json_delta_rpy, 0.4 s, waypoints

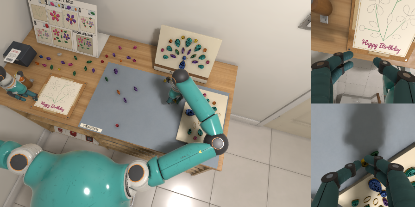R 508 -340 867, 0 1 -100, 71 -70 0, 6, tips 0 -12 145, 12 10 146, -12 12 147. L 394 385 912, 1 0 -100, 0 -100 0, 40, tips 0 29 145, 12 -28 147, -12 -28 147. Base. Camera 65 -296 1812, 40 5 -92, 14 -99 1

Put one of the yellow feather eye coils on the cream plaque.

{"right": {"position": {"x": -42.9, "y": -100.5, "z": 1.4}, "rotation": {"roll": 0.0, "pitch": 0.2, "yaw": -22.1}, "grip": 0.00, "thumb": {"thumb_x": 0.0, "thumb_y": 4.0, "thumb_z": -1.3}, "index": {"index_x": 0.0, "index_y": -2.0, "index_z": 0.0}, "middle": {"middle_x": 0.0, "middle_y": -4.1, "middle_z": -1.5}}, "left": {"position": {"x": 0.0, "y": -0.3, "z": 0.1}, "thumb": {"thumb_x": 0.0, "thumb_y": 0.3, "thumb_z": 0.3}, "index": {"index_x": 0.0, "index_y": 0.0, "index_z": 0.1}, "middle": {"middle_x": 0.0, "middle_y": 0.0, "middle_z": 0.1}}}
